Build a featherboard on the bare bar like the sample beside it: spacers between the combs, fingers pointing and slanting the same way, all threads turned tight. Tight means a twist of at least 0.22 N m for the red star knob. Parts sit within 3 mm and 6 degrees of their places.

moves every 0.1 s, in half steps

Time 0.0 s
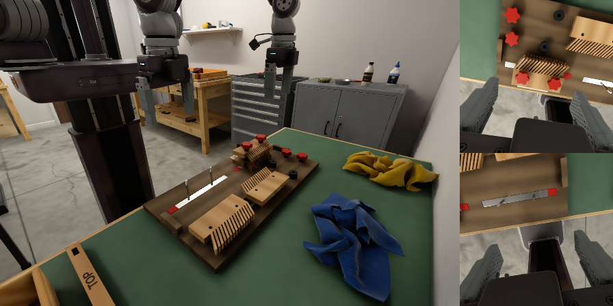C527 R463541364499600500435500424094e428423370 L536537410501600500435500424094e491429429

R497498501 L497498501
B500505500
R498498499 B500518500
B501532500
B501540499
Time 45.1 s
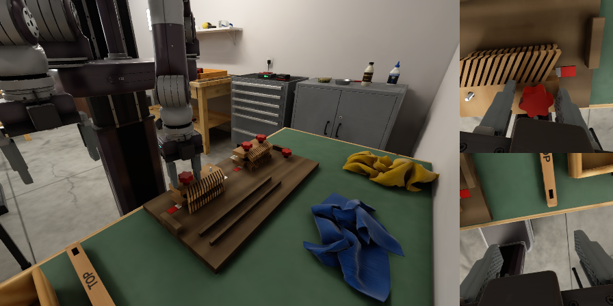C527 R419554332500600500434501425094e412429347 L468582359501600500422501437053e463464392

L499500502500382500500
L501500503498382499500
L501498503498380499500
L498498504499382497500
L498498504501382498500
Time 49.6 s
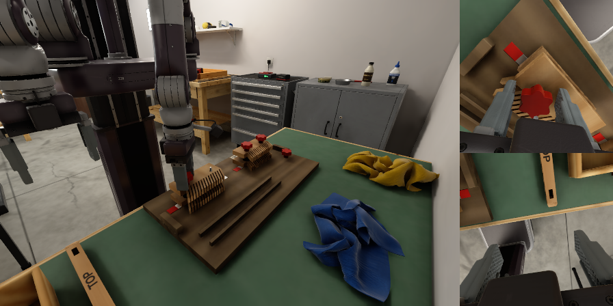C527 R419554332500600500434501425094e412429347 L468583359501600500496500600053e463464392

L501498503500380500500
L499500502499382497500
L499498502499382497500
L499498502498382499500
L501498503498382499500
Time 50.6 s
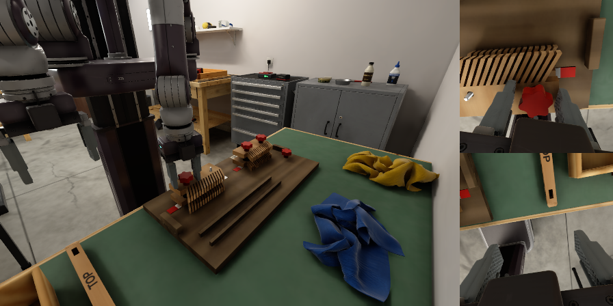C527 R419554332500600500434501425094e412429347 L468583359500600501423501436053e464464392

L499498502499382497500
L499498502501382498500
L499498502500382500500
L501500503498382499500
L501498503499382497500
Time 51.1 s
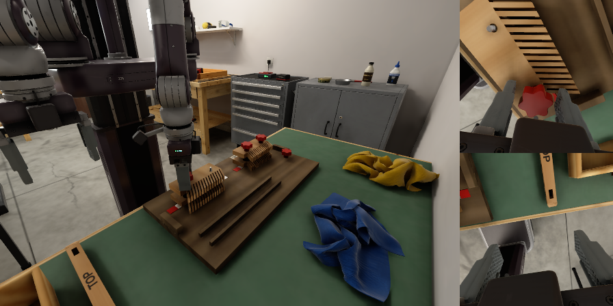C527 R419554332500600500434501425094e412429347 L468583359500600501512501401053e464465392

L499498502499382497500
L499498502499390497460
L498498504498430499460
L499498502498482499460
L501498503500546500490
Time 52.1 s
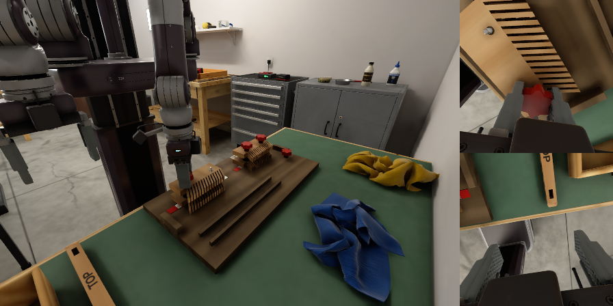C527 R419554332500600500434501425094e412429347 L468583359501600500496500400034e463464392

L498498504503618503500
L498498504503618503500
L498498504501618503500
R498498504 L498498504502620501500
L498498504502620501500
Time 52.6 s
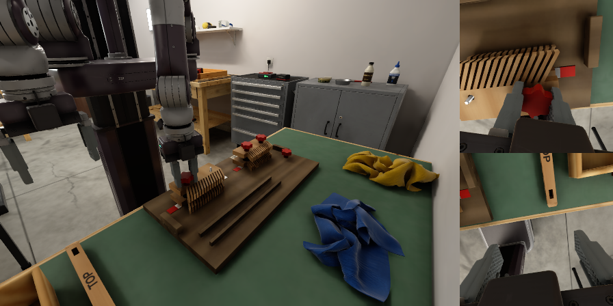C527 R419554332500600500434501425094e412429347 L468583359500600499409500459034e463464393

L498498504504620502500
L498498504504618500500
L500498504503618499500
L500500504503618499500
L500498504503620499500
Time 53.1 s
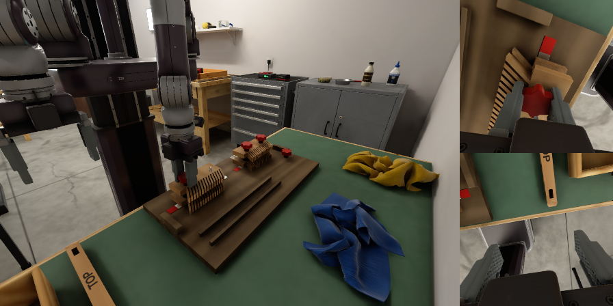C527 R419554332500600500434501425094e412429347 L468583359499600499422500563034e464464393

L500498504503620497500
L500498504503618497500
L498498504503618499500
L498498504503618499500
L501498503503620499500
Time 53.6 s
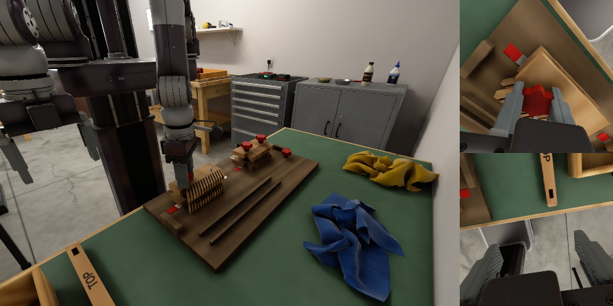C527 R419554332500600500434501425094e412429347 L468583359500600499522501598034e464464392

L501498503503620499500
L501498503503618499500
L500498504503610499500
L500498504503570499500
L500498504503526499500
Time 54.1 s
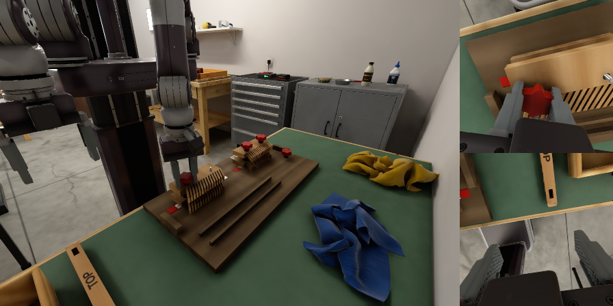C527 R419554332500600500434501425094e412429347 L468583359500600499592500540034e464464392

hold
hold
L500498504503450497519
L500498504503400497500
L499498502502382496500
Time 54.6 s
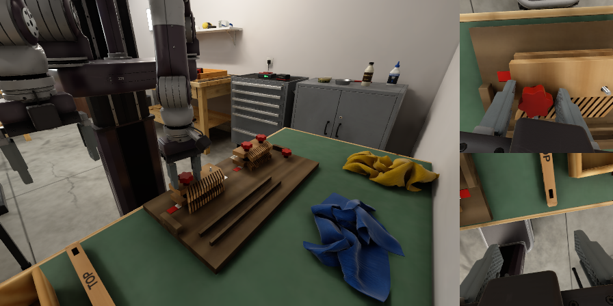C527 R419554332500600500434501425094e412429347 L468583359500600500575500566053e464465392

L499498502499382497500
L501498503499382497500
L501498503501382498500
L499498502501382498500
L499498502499382497500
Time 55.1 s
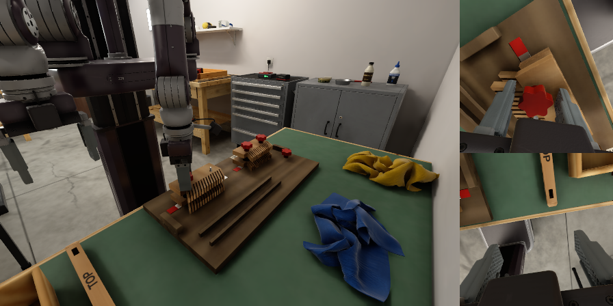C527 R419554332500600500434501425094e412429347 L468583359501600501475499597053e463465392

L501498503499380497500
Re499500502 L501498503498382499500e502496495
L499498502498382499500
L498500504501382498500
L500500504501382498500
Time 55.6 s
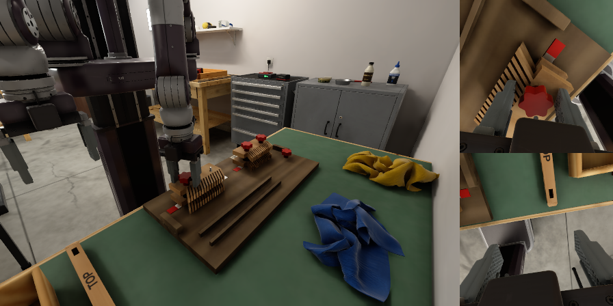C527 R419554332500600501434501425094e412429347 L468583359501600501405500531053e463464392

L501498503499382497500
L499496502498382499500
L499498502498382499500
L501498503499382497500
L501498503499382497500
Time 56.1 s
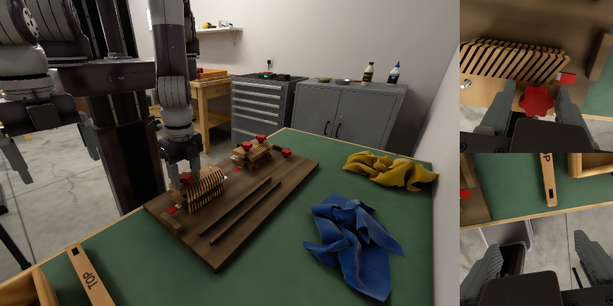C527 R419554332500600500434501425094e412429347 L468583359501600501438501421053e464464392

L499498502499382497500
L499500502498382499500
L499500502498380499500
L499498502499382497500
L498498504499382497500
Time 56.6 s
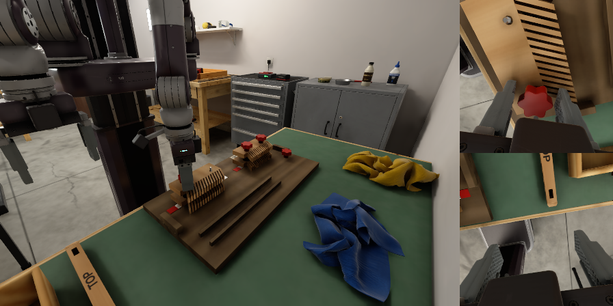C527 R419554332500600500434501425094e412429347 L468583359501600501543501410053e463465392

L500498504498390499460
L501498503498430499460
L501498503500482500462
L499498502500546500500
L499498502500594500500
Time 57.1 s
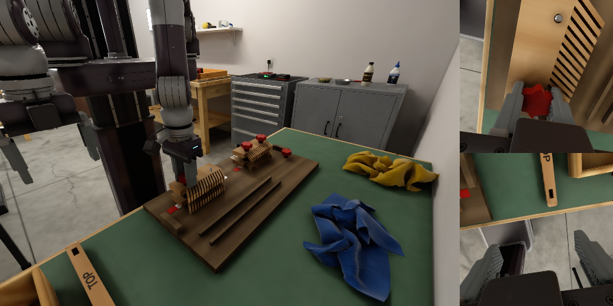C527 R419554332500600500434501425094e412429347 L468583359500600501574500433034e464465392

L499498502501616503500
L499498502501620503500
L498498504501618503500
L498498504501618503500
L498498504501618503500
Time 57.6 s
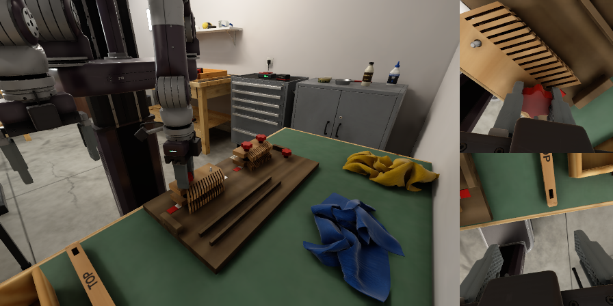C527 R419554332500600500434501425094e412429347 L468583359501600500474500403034e463465392

L498498504502618501500
L498498504502620501500
L498498504504620502500
L500498504504618502500
L500498504504618500500
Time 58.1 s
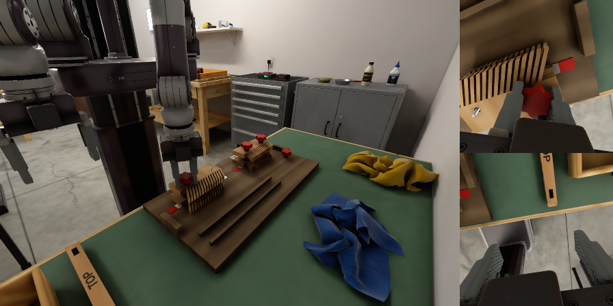C527 R419554332500600500434501425094e412429347 L468583359500600499402500481034e464464392

L498498504503618499500
L500498504503618499500
L500498504503620499500
L500498504503620499500
L500498504503618499500
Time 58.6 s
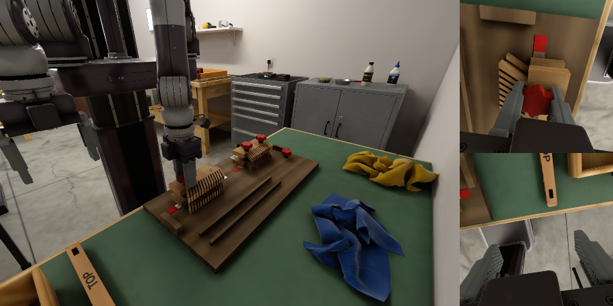C527 R419554332500600500434501425094e412429347 L468583359500600499439500579034e464464392

L500498504503618499500
L500498504503618499500
L500498504503620499500
L500498504503620499500
L500498504503618499500
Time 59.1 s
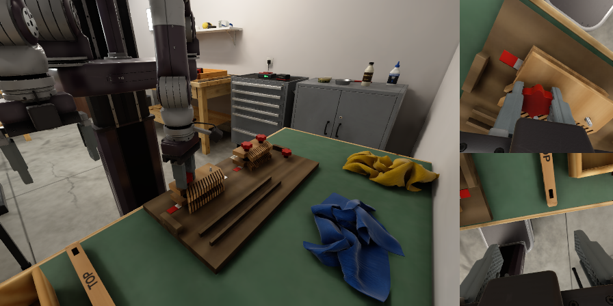C527 R419554332500600500434501425094e412429347 L468583359500600500534500594034e464464392

L500498504503618499500
L501498503503610499500
L501498503503568499500
L501498503503526499500
hold
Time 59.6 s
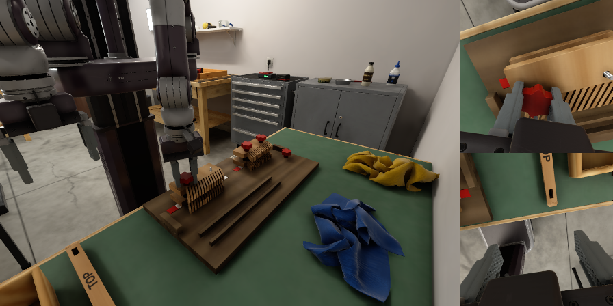C527 R419554332500600500434501425094e412429347 L468583359500600500593500536034e464465392

hold
L498498504502450496519
L498498504502400496500
L500498504502382496500
L501498503501382498500
